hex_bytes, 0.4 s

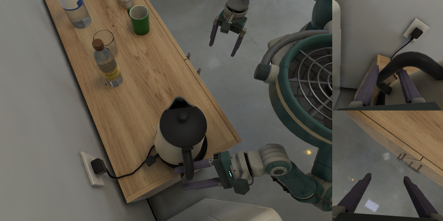R 203 628 503, -2 100 -9, -83 4 56, 80. L 39 580 35, -88 45 -15, -40 -53 75, 43. Camera 726, -1 93 37, 100 1 0

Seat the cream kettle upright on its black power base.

80080080080080080000080E81580D800800800934
